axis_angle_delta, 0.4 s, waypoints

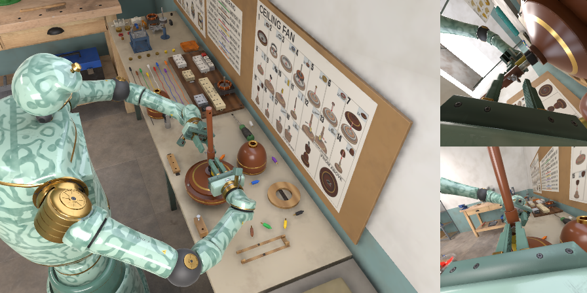R 523 -18 165, -5 100 2, 100 5 -1, 10. L 524 48 162, -1 -100 1, 83 -1 -55, 41. Base. Camera 212 -854 1103, 27 67 -70, 93 -38 -1

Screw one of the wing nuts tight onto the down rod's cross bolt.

right position: 0.0 0.0 0.0; rotation: -0.77 -0.02 0.64 0.2; gripper: 0.0
left position: 0.1 0.0 -0.1; rotation: 0.02 1.00 -0.01 49.6
base: 0.0 0.0 0.0
